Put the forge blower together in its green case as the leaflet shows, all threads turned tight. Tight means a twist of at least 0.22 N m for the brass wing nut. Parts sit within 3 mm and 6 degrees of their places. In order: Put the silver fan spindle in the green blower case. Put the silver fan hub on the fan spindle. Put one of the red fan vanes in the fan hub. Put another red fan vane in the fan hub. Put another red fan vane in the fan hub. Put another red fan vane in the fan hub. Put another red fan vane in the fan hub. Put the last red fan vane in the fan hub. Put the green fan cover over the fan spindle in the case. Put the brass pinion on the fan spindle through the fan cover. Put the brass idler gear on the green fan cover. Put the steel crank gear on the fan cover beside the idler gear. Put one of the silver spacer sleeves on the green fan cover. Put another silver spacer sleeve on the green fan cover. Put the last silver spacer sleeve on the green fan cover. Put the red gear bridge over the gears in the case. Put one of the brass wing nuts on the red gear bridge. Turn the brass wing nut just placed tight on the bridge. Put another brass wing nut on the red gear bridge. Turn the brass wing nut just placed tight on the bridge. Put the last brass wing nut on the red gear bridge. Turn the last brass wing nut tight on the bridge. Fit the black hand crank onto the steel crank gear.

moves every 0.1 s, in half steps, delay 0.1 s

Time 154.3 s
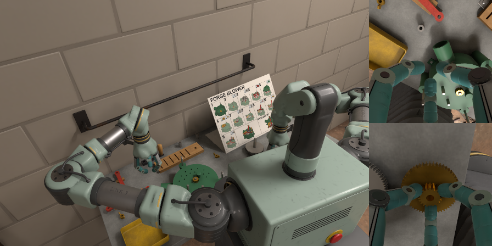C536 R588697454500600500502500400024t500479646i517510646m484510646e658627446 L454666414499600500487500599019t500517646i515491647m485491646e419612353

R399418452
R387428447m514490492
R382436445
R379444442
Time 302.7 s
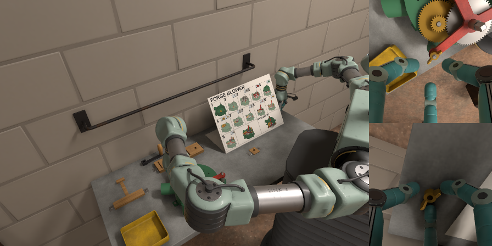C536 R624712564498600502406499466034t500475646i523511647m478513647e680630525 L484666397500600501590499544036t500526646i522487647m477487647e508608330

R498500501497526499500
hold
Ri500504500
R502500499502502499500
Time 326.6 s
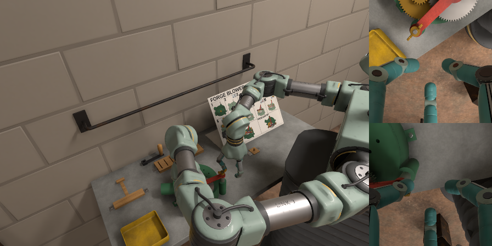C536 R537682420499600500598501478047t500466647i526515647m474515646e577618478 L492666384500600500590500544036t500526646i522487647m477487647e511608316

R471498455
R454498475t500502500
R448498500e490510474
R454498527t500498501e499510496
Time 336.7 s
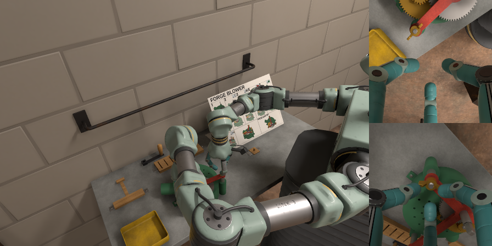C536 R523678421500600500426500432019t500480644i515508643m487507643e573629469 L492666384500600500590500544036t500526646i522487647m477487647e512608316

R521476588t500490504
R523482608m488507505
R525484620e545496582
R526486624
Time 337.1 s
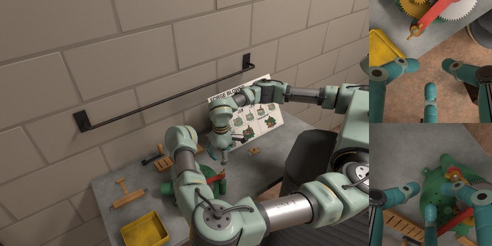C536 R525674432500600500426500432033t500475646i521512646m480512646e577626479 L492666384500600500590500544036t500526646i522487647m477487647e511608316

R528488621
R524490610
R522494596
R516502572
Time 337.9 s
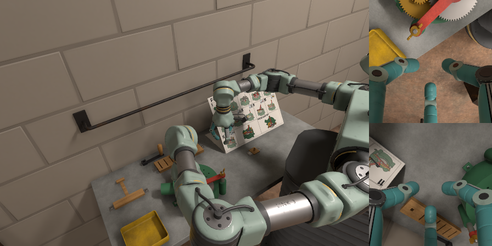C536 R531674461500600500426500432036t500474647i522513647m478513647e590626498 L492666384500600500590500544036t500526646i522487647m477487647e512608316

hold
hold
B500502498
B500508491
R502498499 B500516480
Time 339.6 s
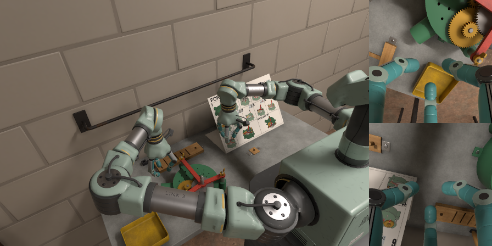C536 R537674464500600500403500476036t500474647i522513647m478513647e606626466 L465666414500600500600500495036t500526646i522487647m477487647e449608346

B504561425
B504557431
B503552438
B502545446
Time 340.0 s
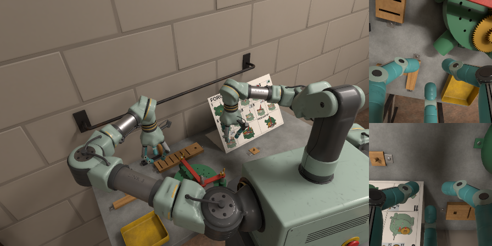C536 R539674464501600500400501498036t500474647i522513647m478513647e608626451 L458666431500600500596500473036t500526646i522487647m477487647e428608368

B501537455
B501529465
B500521475
B500512486
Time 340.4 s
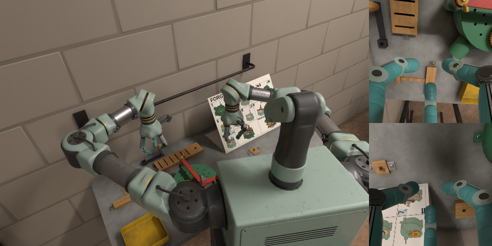C536 R541674463501600500401501512036t500474647i522513647m478513647e607626442 L456666442500600500592500460036t500526646i522487647m477487647e418608383

hold
hold
hold
hold
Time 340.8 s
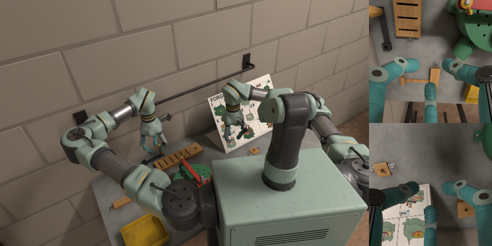C536 R541674463500600500401500514036t500474647i522513647m478513647e607626440 L456666444500600500591500458036t500526646i522487647m477487647e416608386

hold
L498494507503504501500t500503500i503499500m498499500
L499492517506508505500
L500496534513514508500i502499500m498499500
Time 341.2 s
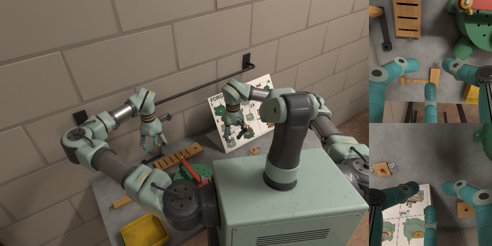C536 R541674463501600500401501514036t500474647i522513647m478513647e606626440 L456666444500600500591500458037t500527646i523487647m477487647e416608386

L498506547517518514500
L496518556522524518500
L494524563526528521500
L494528563527530525500
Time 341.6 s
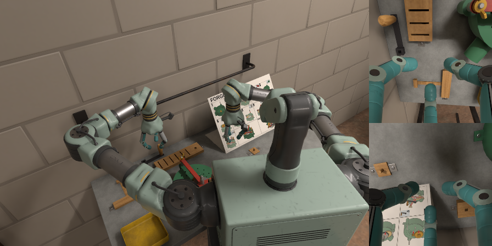C536 R541674463500600500401500514036t500474647i522513647m478513647e607626440 L455667451495600508586509450041t500529647i525486647m475486647e418608389

L495528564527530527500
L494530569525530528500
L494534575525530528500
L492544587519524521500
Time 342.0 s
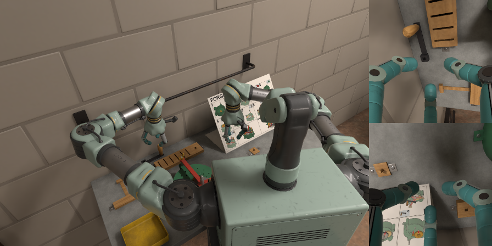C536 R541674463500600500401500514036t500474647i522513647m478513647e606626440 L454671462484596524575527440041t500529647i525486647m475486647e420610393

L490550595513516515500
L490560587
L491564570
L495560544
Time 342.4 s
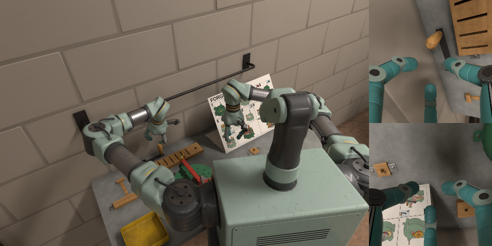C536 R541674463500600500401500514036t500474647i522513647m478513647e606626440 L452679477478592533565539435041t500529647i525486647m475486647e425614400

L498550521
L500532506
L502516499
hold
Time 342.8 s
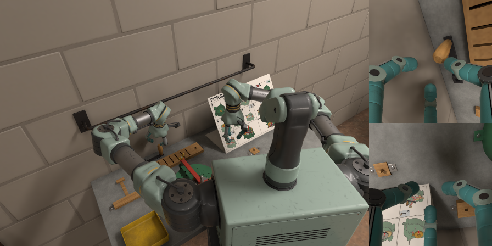C536 R541674463500600500401500514036t500474647i522513647m478513647e606626440 L451688482478591534565540435041t500529647i525486647m475486647e428619403

hold
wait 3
L504496499
L506494498
hold
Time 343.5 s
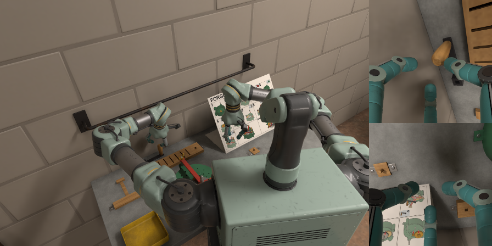C536 R541674463500600500401500514036t500474647i522513647m478513647e606626440 L451689482478591534565540435041t500529647i525486647m475486647e428620403

hold
hold
hold
L503510497
L504522499497500499500
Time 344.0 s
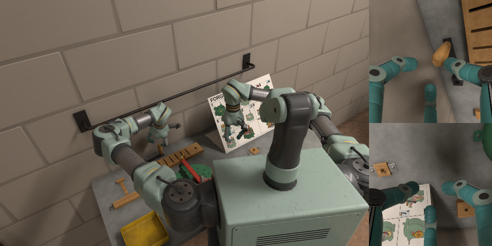C536 R541674463500600500401500514036t500474647i522513647m478513647e606626440 L451689482478591534565540435041t500529647i525486647m475486647e428620403

L504534499496500499500
L502538499495500497500
L501538497495500497500
L501538497495500497500
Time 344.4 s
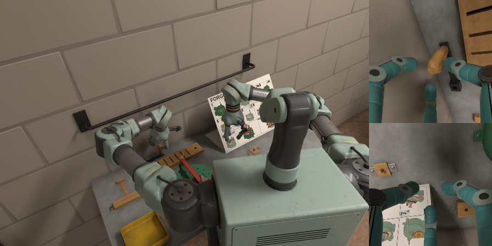C536 R541674463500600500401500514036t500474647i522513647m478513647e606626440 L452695483478592532565538434041t500529647i525486647m475486647e429622404

L501536497495500497500
L502534499495500497500
L501524497
hold
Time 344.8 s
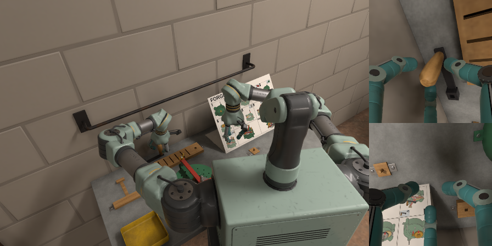C536 R541674463500600500401500514036t500474647i522513647m478513647e606626440 L452701482480594529566535433041t500529647i525486647m475486647e430626405

L501502497
hold
hold
Lt500496500i496502500m504502500
Lt500488500i489506500m511506500
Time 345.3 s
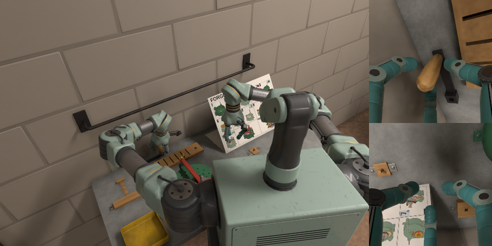C536 R541674463500600500401500514036t500474647i522513647m478513647e606626440 L452702482480594529566534433041t500529647i525486647m475486647e431627406

Lt500488500
Lt500497499i495503498m506503498
Lt500491496i487508493m514508493
Lt500488494i484509491m516510490
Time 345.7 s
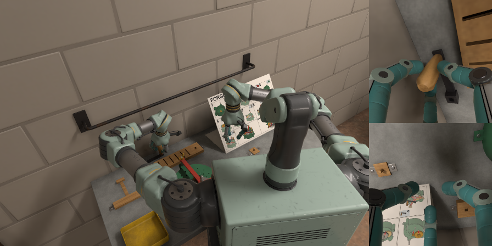C536 R541674463500600500401500514036t500474647i522513647m478513647e606626440 L452702482480594529566534433023t500520646i517491646m483490647e431627406

L501494497t500483492i479511488m521512488
L501490497t500481490i476513485m524513484
L501484497t500481490m524513485
L502476499503500501500i478513486m523513485
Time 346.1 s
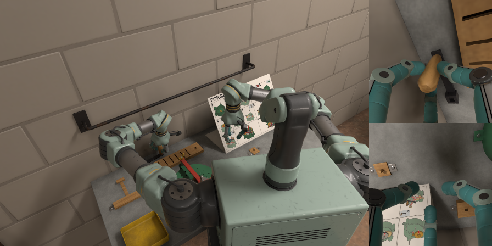C536 R541674463500600500401500514036t500474647i522513647m478513647e606626440 L452702482480594529566534433019t500518646i515492645m485492646e431627406

L504472499
L504470499505500503500
L503470497
hold
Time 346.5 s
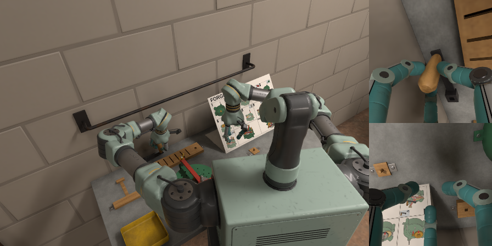C536 R541674463500600500401500514036t500474647i522513647m478513647e606626440 L452698483480593530566536434019t500518646i515492645m485492646e430625405

L501484497
hold
hold
hold
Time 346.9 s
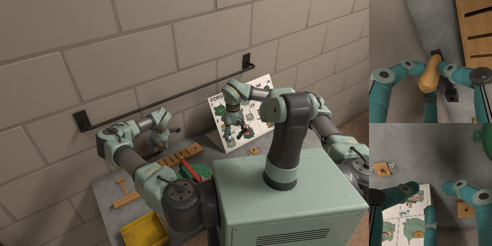C536 R541674463500600500401500514036t500474647i522513647m478513647e607626440 L452697482479593531565536434019t500518646i515492645m485492646e430624405

hold
L510474491503500503500
L520454483508500506500
L540432468516500512500i479513487
L558422452519502515500
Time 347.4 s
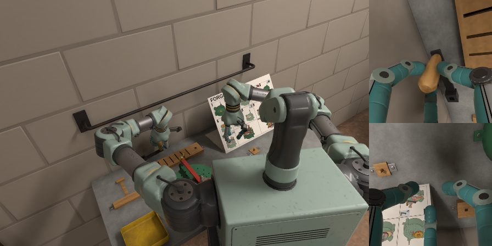C536 R541674463501600500401501514036t500474647i522513647m478513647e606626440 L453693481478592533565539435019t500518646i515492645m485492646e429622404

L575416439
L585414431504502505500
L592416427493502498500
L596418424486502494500
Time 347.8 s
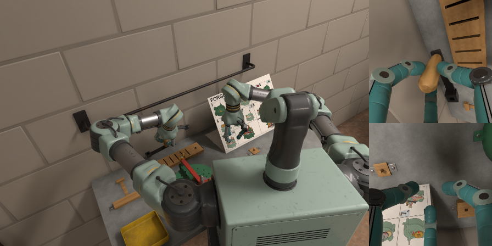C536 R541674463500600500401500514036t500474647i522513647m478513647e607626440 L464680473474588540562547437019t500518646i515492645m485492646e428615403

L599422421481502491500
L601424420480502490500
L603428420481502491500
L604432417483502493500e544460528
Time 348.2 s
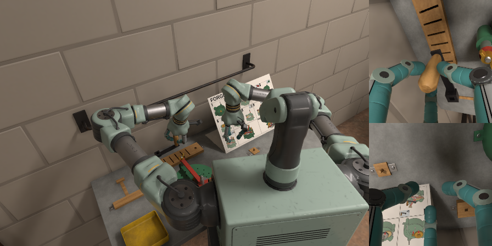C536 R541674463500600500401500514036t500474647i522513647m478513647e606626440 L479669460478592532563538433019t500518646i515492645m485492646e432605405

L605436415
L607440414491502497500
L609444413493502498500
L609448413494502500500
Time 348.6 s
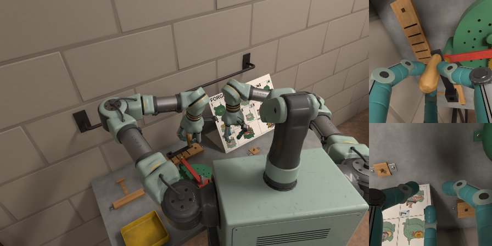C536 R541674463500600500401500514036t500474647i522513647m478513647e606626440 L495659447481595526563532430019t500518646i515492645m485492646e439599409

L610454411494502500500
L610462411i480513487m523512486
L605476415496502499500
L597494421
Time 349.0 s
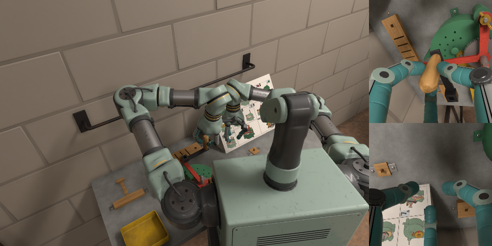C536 R541674463500600500401500514036t500474647i522513647m478513647e606626440 L512653434482595524563530428019t500518646i515492645m485492646e452592415

L578516436496502499500e578518541
L558536452e562536537
L535546470
L517544482m521514486
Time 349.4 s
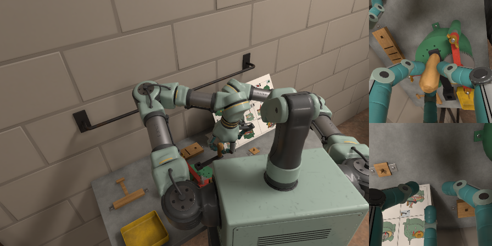C536 R541674463500600500401500514036t500474647i522513647m478513647e606626440 L524656424482596523562529427019t500518646i515492645m485491646e466593421

L508530491
hold
hold
hold
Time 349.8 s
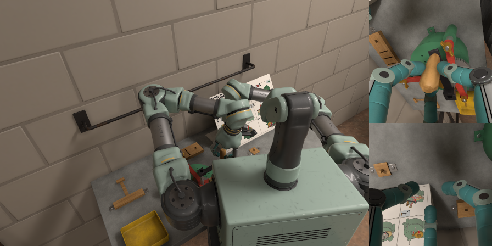C536 R541674463500600500401500514036t500474647i522513647m478513647e606626440 L526661423482596522562528427019t500518646i515492645m485492646e469597424

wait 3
L499498498
hold
hold
L497498499496500499500
L497500499491500499500
L496500499486498496500
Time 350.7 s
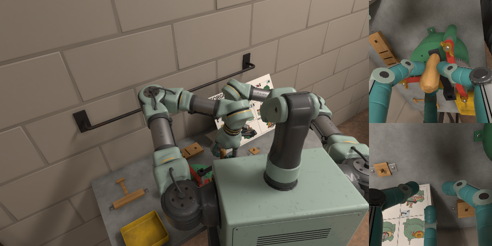C536 R541674463500600500401500514036t500474647i522513647m478513647e606626440 L526661423482596522562528427019t500518646i515492645m485492646e468598424

L496502499484498497500i481513488m521514486
hold
L499500498
L501500497
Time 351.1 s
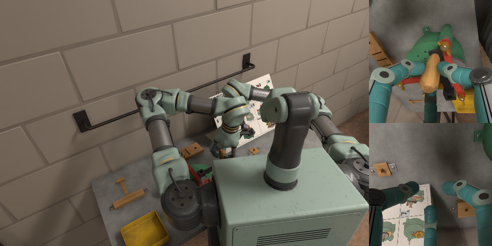C536 R541674463500600500401500514036t500474647i522513647m478513647e606626440 L525662423484598514563521426019t500518646i515492645m485492646e466600424

L501504497
L501508497
L499510498
L499510498
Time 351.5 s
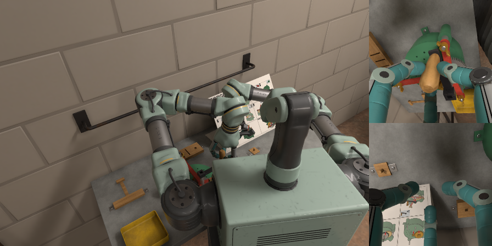C536 R541674463500600500401500514036t500474647i522513647m478513647e606626440 L525663423484598514563521425019t500518646i515492645m485492646e466601424

L499508498
hold
hold
hold
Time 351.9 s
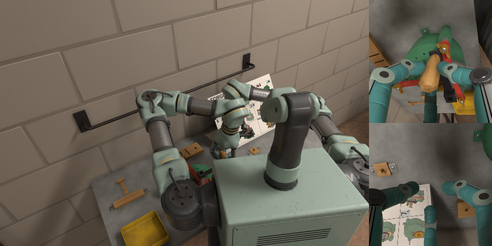C536 R541674463500600500401500514036t500474647i522513647m478513647e606626440 L525664423484598514563521425019t500518646i515492646m485492646e466602424

L499498496
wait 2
L499490496i480514488m520515487
L499484496
L499484496
hold
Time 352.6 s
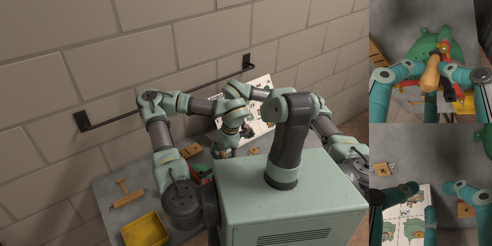C536 R541674463500600500401500514036t500474647i522513647m478513647e606626440 L525664423484598514563521425019t500518646i515492646m485492646e466601424

Li482513488m520514487
hold
Lt500482490i483512489m519514487
hold
Lm518514488
L502496499
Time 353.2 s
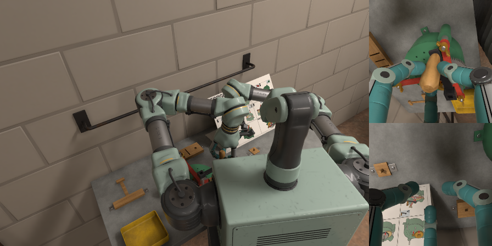C536 R541674463500600500401500514036t500474647i522513647m478513647e606626440 L525663423484598514563521425019t500519646i515492646m485492646e466601424

L504496499t500481490m519514487
L504494499
hold
L501498497
L501504497
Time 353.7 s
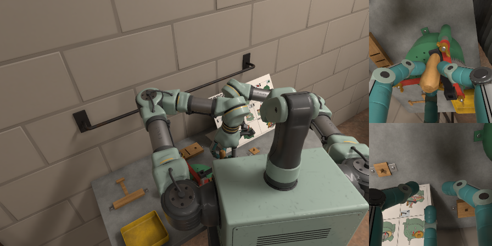C536 R541674463500600500401500514036t500474647i522513647m478513647e606626440 L525663423484598514563521425019t500519646i515492646m485492646e466600424

L501508497
L501508497
hold
hold
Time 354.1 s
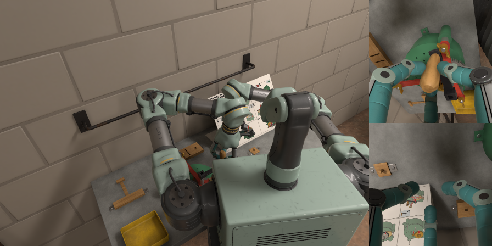C536 R541674463500600500401500514036t500474647i522513647m478513647e606626440 L525664423484598514563521425019t500519646i515492646m485492646e466601424

hold
hold
L501506497500502500500
L501514496
L499518496
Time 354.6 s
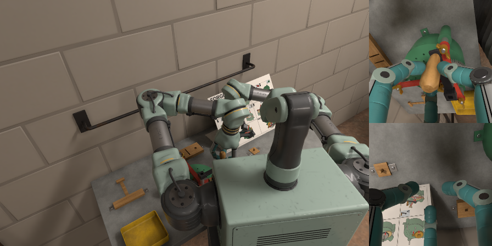C536 R541674463500600500401500514036t500474647i522513647m478513647e606626440 L526665423484598514563521425019t500519646i515492646m485492646e466602424

L499514496502502499500
L499508498
hold
hold
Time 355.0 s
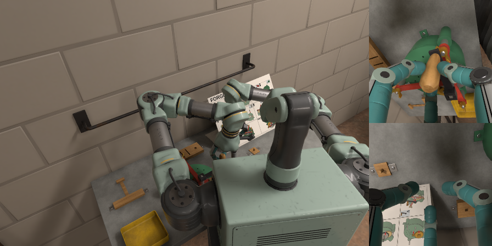C536 R541674463500600500401500514036t500474647i522513647m478513647e606626440 L525667423485598515562521425019t500519646i515492646m485492646e466603425

Li483513489
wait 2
Lt500490495i491507495m510508494
Lt500499500i499500500m501500500
Lt500501500i501499500m499499500
Lt500502500i502499500m498499500
